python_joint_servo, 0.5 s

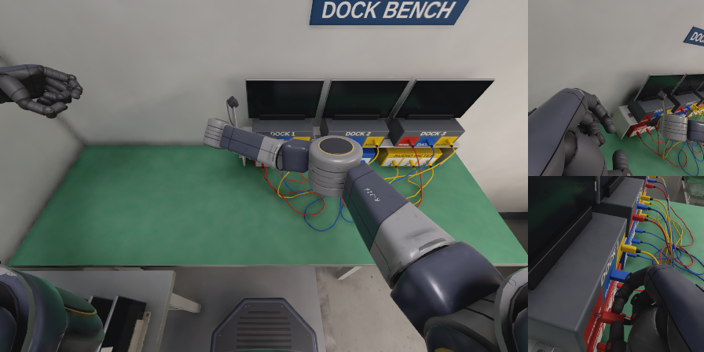R joints -20 74 -89 33 37 -96 160, 633 2 945, 53 -2 -85, -3 -100 0, 1, tips 15 36 106, 21 57 109, 7 45 62, -10 43 55, -22 42 51. L joints 67 72 -35 62 107 -103 9, 478 386 1227, -16 -82 -56, -98 19 0, 12, tips 18 -28 107, 17 -66 108, 6 -43 74, -10 -40 66, -21 -39 59. Torso joints 644. Base. Head 0 54. Camera 106 2 1495, 59 0 -81, 0 -100 0
right.servo_j([-0.351, 1.286, -1.556, 0.572, 0.641, -1.672, 2.789])
right.gripper.move(0.001)
right.move_thumb(0.015, 0.036, 0.106)
right.move_index(0.021, 0.057, 0.109)
right.move_middle(0.007, 0.045, 0.062)
right.move_ring(-0.010, 0.043, 0.055)
right.move_little(-0.022, 0.042, 0.051)
left.servo_j([1.165, 1.260, -0.611, 1.077, 1.868, -1.795, 0.150])
left.gripper.move(0.012)
left.move_thumb(0.018, -0.028, 0.107)
left.move_index(0.017, -0.066, 0.108)
left.move_middle(0.006, -0.043, 0.074)
left.move_ring(-0.010, -0.040, 0.066)
left.move_little(-0.021, -0.039, 0.059)
torso.move(0.644)
base.move(0.000, 0.000, 0.000)
head.move(0.002, 0.942)

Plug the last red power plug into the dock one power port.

right.servo_j([-0.366, 1.289, -1.553, 0.539, 0.640, -1.654, 2.775])
right.move_thumb(0.019, 0.056, 0.093)
right.move_index(0.023, 0.036, 0.093)
right.move_ring(-0.010, 0.044, 0.055)
right.move_little(-0.021, 0.042, 0.051)
left.servo_j([1.163, 1.261, -0.612, 1.073, 1.867, -1.794, 0.148])
left.move_index(0.018, -0.066, 0.108)
left.move_middle(0.006, -0.044, 0.074)
left.move_little(-0.021, -0.040, 0.059)
head.move(-0.001, 0.940)
